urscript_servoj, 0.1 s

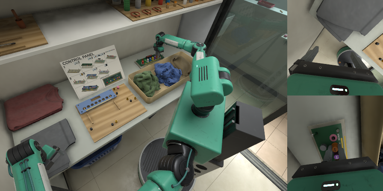R joints 91 84 -97 69 -88 84 109, 487 -757 896, -1 0 -100, -84 55 1, 19. L joints 116 64 -112 95 101 -90 29, 584 442 1022, 1 0 -100, 0 -100 0, 110. Torso joints 585. Base. Camera 180 417 1752, 20 -59 -78, -91 -40 6
servoj([1.5879, 1.4609, -1.6988, 1.2103, -1.5302, 1.4727, 1.8948]) # right
rq_move(211) # right
servoj([2.0273, 1.1225, -1.9561, 1.6573, 1.7605, -1.5750, 0.4983]) # left
rq_move(0) # left
set_torso([0.585])
set_base([0.000, 0.000, 0.0000])

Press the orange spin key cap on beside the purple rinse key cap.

servoj([1.5808, 1.4572, -1.7011, 1.2058, -1.5266, 1.4652, 1.8936]) # right
rq_move(185) # right
set_base([0.000, 0.000, -0.0002])
